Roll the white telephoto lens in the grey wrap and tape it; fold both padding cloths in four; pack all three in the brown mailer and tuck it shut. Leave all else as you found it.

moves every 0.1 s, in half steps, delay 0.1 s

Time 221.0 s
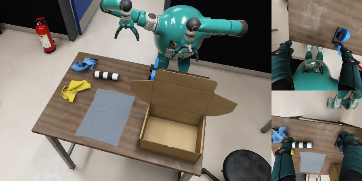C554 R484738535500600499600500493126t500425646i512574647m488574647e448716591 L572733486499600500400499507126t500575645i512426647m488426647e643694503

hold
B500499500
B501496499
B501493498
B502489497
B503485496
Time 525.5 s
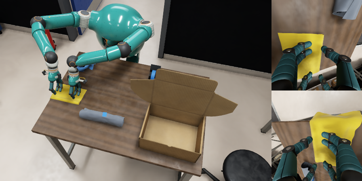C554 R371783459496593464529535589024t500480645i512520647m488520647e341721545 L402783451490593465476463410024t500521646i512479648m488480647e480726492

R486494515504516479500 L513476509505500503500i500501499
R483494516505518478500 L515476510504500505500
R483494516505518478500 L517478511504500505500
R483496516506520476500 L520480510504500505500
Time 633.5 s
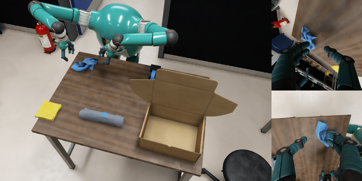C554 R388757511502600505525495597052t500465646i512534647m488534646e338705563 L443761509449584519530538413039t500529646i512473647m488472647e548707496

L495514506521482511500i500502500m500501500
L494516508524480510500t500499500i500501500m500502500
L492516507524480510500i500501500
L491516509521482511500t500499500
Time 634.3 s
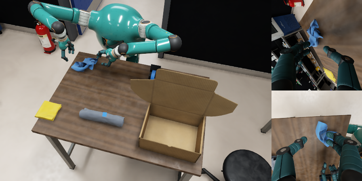C554 R388756511502600505525495597052t500465646i512534647m488534646e338705564 L440767512431567527542567439035t500527646i512475647m488474647e554715495

L490520511523482512500i500501500m500501500
L488520510521480511500t500498500m500501500
L487520511522482509500t500499500i500501500
L486520511522482509500t500499500m500501500
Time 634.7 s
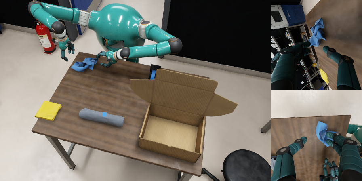C554 R388756511502600505525495597052t500465646i512534647m488534646e338705563 L437772514421555526543581460033t500526646i512476647m488475647e555719494

L486522511521482511500t500499500i500501500
L488520510520482510500m500501500
L491516509518486509500
L492514507514488507500
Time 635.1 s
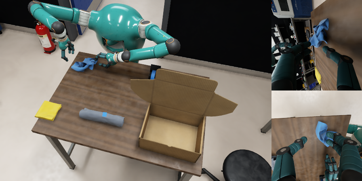C554 R388757511502600505525495597052t500465646i512534647m488534646e338705563 L434776516414545523540589479031t500525646i512477647m488476647e551718492

L493514505512490506500t500499500i500501500m500501500
L494508504509492505500
L496508503506494501500
hold
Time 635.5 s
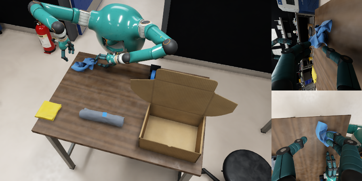C554 R388757511502600505525495597052t500465646i512534647m488534646e338705563 L432778517410538521537592490030t500524645i512477647m488477647e547718491

hold
hold
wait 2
L499500502499500502500
L499500502498500504500
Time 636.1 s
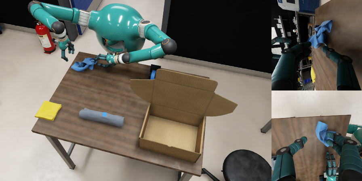C554 R388757511502600505525495597052t500465646i512534647m488534646e338705563 L432779517410538520537593492029t500523645i512478647m488477647e546717490

L500500500496502503500
L498500499495504502500
L498500499494504504500
L497500501491502504500
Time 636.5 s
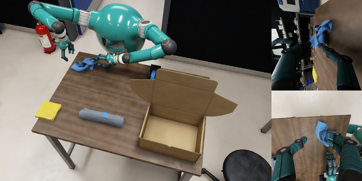C554 R388756511502600505525495597052t500465646i512534647m488534646e338705563 L432779517409537520535593488029t500523645i512478647m488477647e547718490

L493500501490502506500
L490502502487504507500
L490502502487506507500
L490502502487506507500
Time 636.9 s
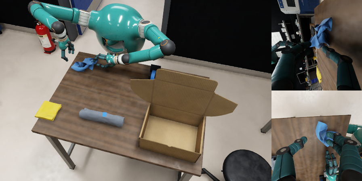C554 R388757511502600505525495597052t500465646i512534647m488534646e338705563 L430779517408534520530593479029t500523645i512478647m488477647e545719489

L486502502489504508500
L486502502489504508500
L484502501488504505500
L483502502488504505500
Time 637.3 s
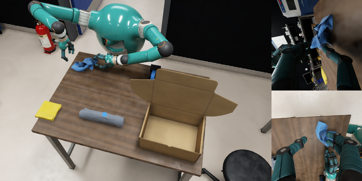C554 R388757511502600505525495597052t500465646i512534647m488534646e338705563 L427779518407531520524592471029t500523645i512478647m488477647e541720488

L480502503487504507500
L478504504489504508500e466498492
L475504505492504507500
L472504506493502505500
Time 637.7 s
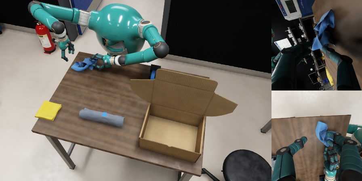C554 R388757511502600505525495597052t500465646i512534647m488534646e338705563 L423780519406528521519591462029t500523645i512478647m488477647e535720486

L474504507494502504500
L477504506494502504500
L483504502
L487502503499500502500
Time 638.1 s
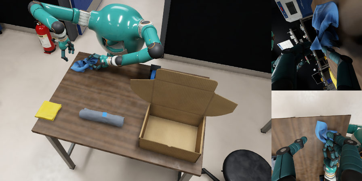C554 R388756511502600505525495597052t500465646i512534647m488534646e338705563 L417781520406526521516589457029t500523645i512478647m488477647e527720484

L495502502499500502500
hold
L500500500
hold
